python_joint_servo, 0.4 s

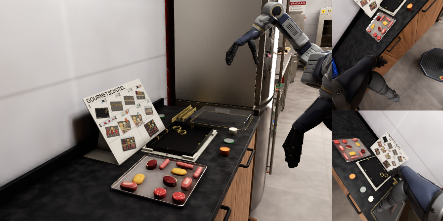R joints 87 92 -47 96 90 -96 10, 411 -427 371, 0 0 -100, 100 0 0, 96, tips 15 -12 123, 21 106 124, 4 106 125, -13 107 122, -28 104 102. L joints -44 96 67 110 -88 -112 -99, 380 231 262, -30 22 -93, -76 53 37, 96, tips 15 12 123, 21 -106 124, 4 -106 125, -13 -107 122, -28 -104 102. Torso joints 670. Base. Camera 688 769 549, 5 -95 -31, -100 -4 -3
right.servo_j([1.511, 1.609, -0.813, 1.671, 1.577, -1.684, 0.171])
right.gripper.move(0.096)
right.move_thumb(0.015, -0.012, 0.123)
right.move_index(0.021, 0.106, 0.124)
right.move_middle(0.004, 0.106, 0.125)
right.move_ring(-0.013, 0.107, 0.122)
right.move_little(-0.028, 0.104, 0.102)
left.servo_j([-0.775, 1.667, 1.164, 1.926, -1.535, -1.961, -1.726])
left.gripper.move(0.096)
left.move_thumb(0.015, 0.012, 0.123)
left.move_index(0.021, -0.106, 0.124)
left.move_middle(0.004, -0.106, 0.125)
left.move_ring(-0.013, -0.107, 0.122)
left.move_little(-0.028, -0.104, 0.102)
torso.move(0.670)
base.move(0.000, 0.000, 0.000)

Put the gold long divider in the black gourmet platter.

right.servo_j([1.500, 1.607, -0.824, 1.655, 1.569, -1.678, 0.164])
left.servo_j([-0.776, 1.663, 1.170, 1.910, -1.527, -1.956, -1.707])
base.move(0.018, -0.008, 0.010)
